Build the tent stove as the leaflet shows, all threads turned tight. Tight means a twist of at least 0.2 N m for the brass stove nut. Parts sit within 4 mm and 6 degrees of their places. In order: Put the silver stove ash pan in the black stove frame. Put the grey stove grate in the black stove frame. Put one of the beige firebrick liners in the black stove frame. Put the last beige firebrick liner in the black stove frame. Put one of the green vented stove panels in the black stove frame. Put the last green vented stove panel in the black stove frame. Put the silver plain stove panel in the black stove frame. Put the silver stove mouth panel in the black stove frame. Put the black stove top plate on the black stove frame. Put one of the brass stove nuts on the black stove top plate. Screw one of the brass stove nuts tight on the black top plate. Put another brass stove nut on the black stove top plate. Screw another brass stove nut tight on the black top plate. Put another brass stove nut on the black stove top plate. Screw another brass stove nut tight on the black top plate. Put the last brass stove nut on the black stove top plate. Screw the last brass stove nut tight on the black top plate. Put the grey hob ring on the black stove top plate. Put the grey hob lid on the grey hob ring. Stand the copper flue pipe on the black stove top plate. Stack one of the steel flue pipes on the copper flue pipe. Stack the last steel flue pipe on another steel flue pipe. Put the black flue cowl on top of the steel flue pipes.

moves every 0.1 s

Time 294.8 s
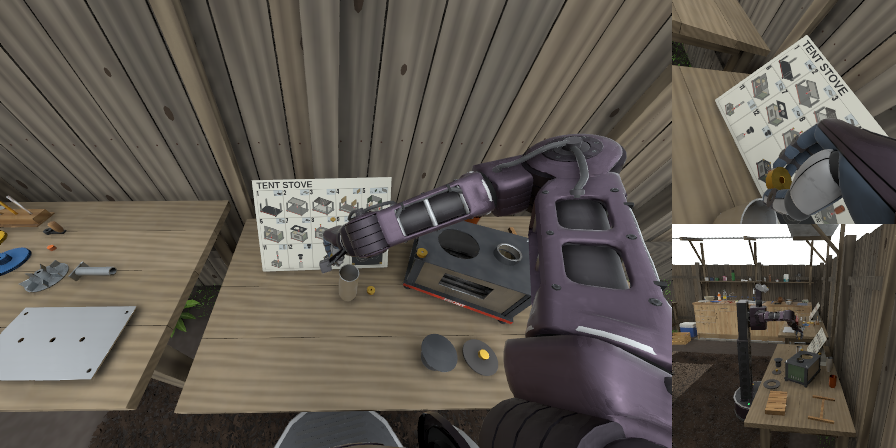C546 R503611328500600501452499588019t512522604i517554606m503554606r490548602l477549592e573541309 E488546

R569492488499494500500t501507499i500496499e577509446
R570497489500494500500t501506499e575522435
R571500489500494499500e567528426
R570500489500495499500t500505499i500497499m500498499e555528421
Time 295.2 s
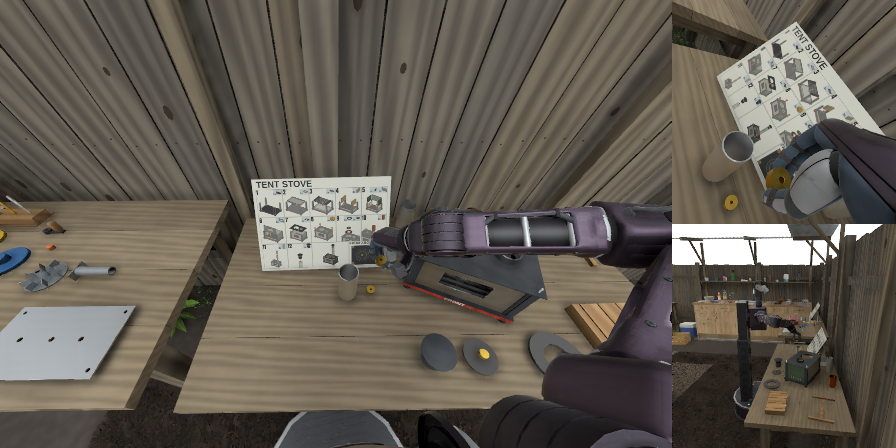C546 R530609324499600500445499584019t513522605i518554606m503554606r490548602l477549592e601546285 E488546

R570499489500494499500t500504499
R570500489500494499500t500503499
R570500489500494499500
R570500489500494499500t500507498
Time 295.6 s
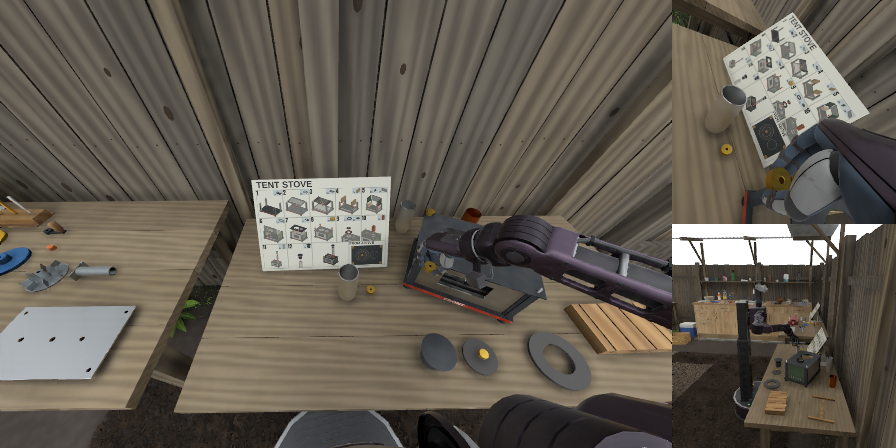C546 R557609320499600501439499580020t513521604i518554605m503554605r490548602l477549592e614557254 E488546

R570500490499494499500t500511498i500495499m500497499e504518445
R570500490499494500500t501512497i500494499m500496499e500515456
R570500490500495500500e498512466
R569500490500495499500t501510497r500499500e497510477
